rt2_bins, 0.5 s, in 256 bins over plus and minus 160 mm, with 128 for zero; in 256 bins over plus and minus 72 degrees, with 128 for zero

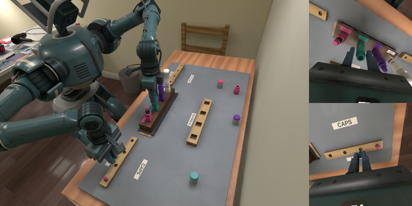R 430 -314 75, -1 0 -100, 0 -100 0, 10. L 459 -32 126, -1 0 -100, -23 97 0, 34. Base. Camera 752 -512 604, -39 63 -67, 89 43 -11

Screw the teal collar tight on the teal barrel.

0 128 128 128 128 128 128 255 128 128 128 128 128 128 226 128 128 128
